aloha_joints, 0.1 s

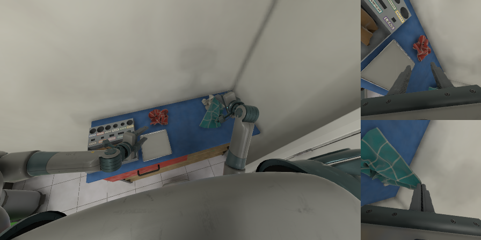R joints 0 -2 21 132 18 -76 51, 574 -336 1044, 85 2 -53, 49 36 79, 2. L joints 52 48 -109 133 -14 -63 -5, 471 115 956, 67 -39 -63, 56 -30 77, 59. Torso joints 900. Base. Head -12 58. Camera 121 -14 1610, 51 -11 -85, -21 -98 0
[0.916, 0.843, -1.896, 2.330, -0.241, -1.104, -0.079, 0.46, -0.009, -0.038, 0.369, 2.305, 0.320, -1.325, 0.893, 0.01, 0.900, 0.000, 0.000, 0.000, -0.210, 1.014]

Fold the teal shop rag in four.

[0.861, 0.808, -1.875, 2.251, -0.415, -0.965, -0.046, 0.46, 0.037, -0.079, 0.382, 2.337, 0.328, -1.330, 0.947, 0.02, 0.900, 0.000, 0.000, 0.000, -0.210, 1.014]
